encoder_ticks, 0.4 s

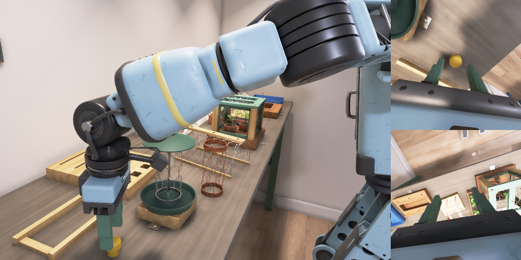R joints 130 66 -108 130 105 -90 61, 330 -290 1121, 0 -1 -100, -1 100 -1, 66. L joints 97 67 -117 60 105 -63 17, 435 631 890, 0 0 -100, -47 88 0, 50. Torso joints 507. Base. Camera 121 929 1225, 44 -84 -32, -88 -47 4
3527,2802,822,3524,3240,1021,2740,66,3153,2815,713,2729,3243,1327,2242,50,507,0,0,2048

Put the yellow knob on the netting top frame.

3528,2803,822,3524,3241,1021,2741,66,3100,2791,723,2694,3264,1363,2226,50,507,0,0,2048
